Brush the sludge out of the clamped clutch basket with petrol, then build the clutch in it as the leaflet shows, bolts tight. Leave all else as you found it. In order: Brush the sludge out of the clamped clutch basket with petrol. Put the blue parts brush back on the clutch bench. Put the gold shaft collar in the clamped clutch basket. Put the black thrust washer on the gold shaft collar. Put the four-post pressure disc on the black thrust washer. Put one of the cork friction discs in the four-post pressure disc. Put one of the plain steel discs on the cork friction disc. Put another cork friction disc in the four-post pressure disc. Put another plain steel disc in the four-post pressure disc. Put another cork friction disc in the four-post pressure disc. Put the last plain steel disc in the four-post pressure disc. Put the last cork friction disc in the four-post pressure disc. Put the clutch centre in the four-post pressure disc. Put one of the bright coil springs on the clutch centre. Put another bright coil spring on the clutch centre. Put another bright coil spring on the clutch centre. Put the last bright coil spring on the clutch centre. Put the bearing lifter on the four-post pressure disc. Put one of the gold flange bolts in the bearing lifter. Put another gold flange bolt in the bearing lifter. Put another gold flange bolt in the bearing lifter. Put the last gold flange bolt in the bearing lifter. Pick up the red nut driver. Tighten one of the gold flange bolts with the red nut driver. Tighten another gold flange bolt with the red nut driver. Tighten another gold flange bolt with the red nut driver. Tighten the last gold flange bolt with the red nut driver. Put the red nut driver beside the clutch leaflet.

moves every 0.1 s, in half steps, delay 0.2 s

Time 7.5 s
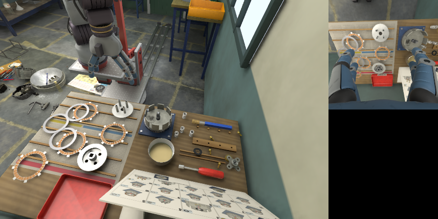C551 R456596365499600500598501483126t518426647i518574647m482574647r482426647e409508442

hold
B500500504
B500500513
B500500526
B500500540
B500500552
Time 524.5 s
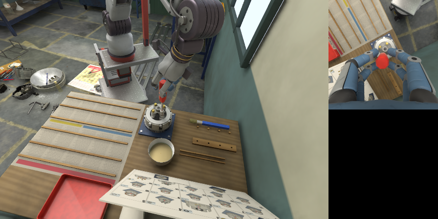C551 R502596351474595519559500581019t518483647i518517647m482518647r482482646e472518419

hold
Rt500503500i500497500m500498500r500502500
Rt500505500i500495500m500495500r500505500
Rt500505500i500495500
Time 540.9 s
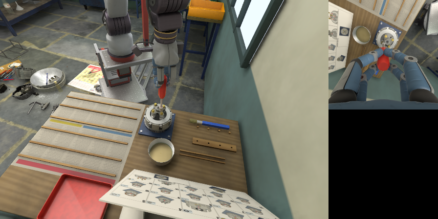C551 R501591353500600500474500597000t519493645i518509645m482507645r482493645e460505433

R473506537t499501500i500499500m500498499
R481510527r500502499
R489508514t500501500i500500499m500499499r500501499
Rt499500500
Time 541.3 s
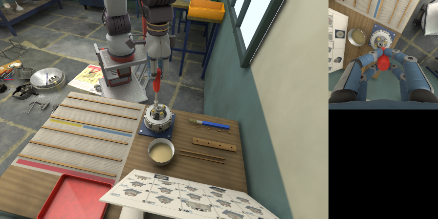C551 R495591361500600499475501597000t519492646i518509646m482507646r482492646e456501441

R500500500t500499500i500501500m500499500r500499500
Rm500501500
Rt500502500m500499500r500501500
Rt499504499i500497499m500497499r500503499
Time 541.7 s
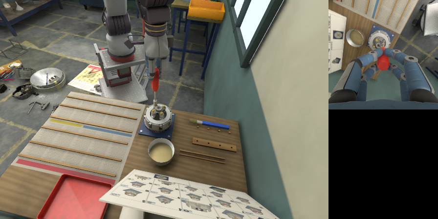C551 R494592362500600500475500597002t519492646i518510645m482507646r482492645e455500442

Rt499505498i500495498m500495498r500505498
Rt499503499i500497499m500497499r500503499
Rt500502499m500498499r500502499
Rt500501500i500499500m500499500r500501500
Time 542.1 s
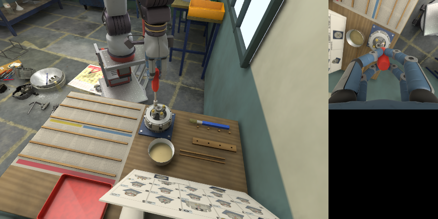C551 R494592362500600500475500597001t519493646i518510645m482507646r482493645e455500442

R501498502502502499500i500500501r500500501
R503498503504502501500t499500500m500499500
Rm500500499
R501500502502500501500m500500499r500499500
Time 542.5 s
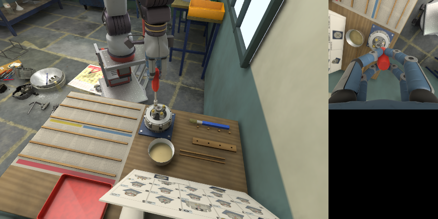C551 R494592362500600501476499597002t519493646i518511646m482508646r482492646e455500442

Ri500500499
Rm500500501
Ri500501500
hold
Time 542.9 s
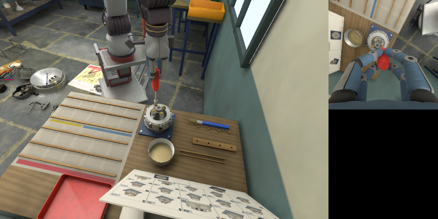C551 R495592362499600502476498597002t519492647i518510646m482508646r482492646e456500441

hold
Rm500499499
hold
hold
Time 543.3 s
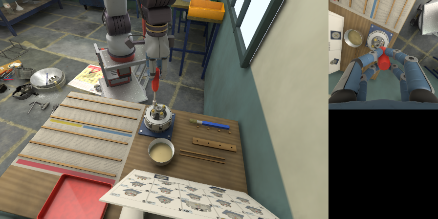C551 R495592362499600502476498597003t519492647i518511646m482509647r482491646e456500441

R502498499506500498500
R501498498511500495500
R499500498509500495500
hold
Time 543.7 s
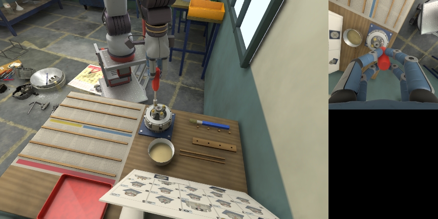C551 R495591362500600504476496597003t519492647i518511646m482509647r482491646e456501440

hold
hold
hold
hold
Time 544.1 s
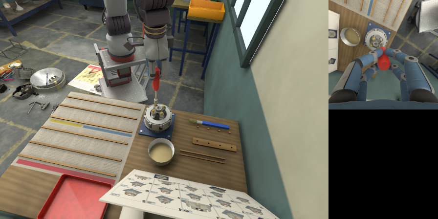C551 R495592362502600508476493597003t519492647i518511646m482509647r482491646e456501439

hold
R499500498498500501500
R499504498
R500504500498510501500
R500504500498528501500
